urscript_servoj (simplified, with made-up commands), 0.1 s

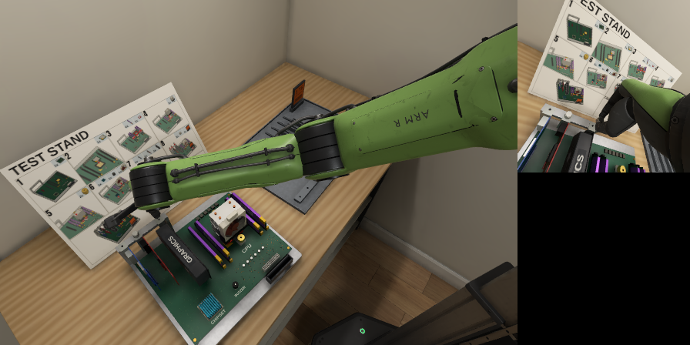R joints 13 37 68 -72 73, 465 -552 143, 0 0 -100, 19 -98 0, 3, tips 15 32 125, 16 55 126, 7 45 62, -10 43 56. Torso joints 919. Base. Camera 390 -117 730, -25 -57 -78, -91 41 0
servoj([0.2309, 0.6384, 1.1922, -1.2630, 1.2782])
rq_move(246)
set_thumb([0.015, 0.032, 0.125])
set_index([0.016, 0.055, 0.126])
set_middle([0.007, 0.045, 0.062])
set_ring([-0.010, 0.043, 0.056])
set_torso([0.919])
set_base([0.000, 0.000, 0.0000])

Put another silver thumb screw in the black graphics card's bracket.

servoj([0.2293, 0.6392, 1.1933, -1.2608, 1.2797])
rq_move(255)
set_thumb([0.017, 0.044, 0.121])
set_index([0.018, 0.043, 0.122])
set_base([0.000, 0.000, -0.0002])
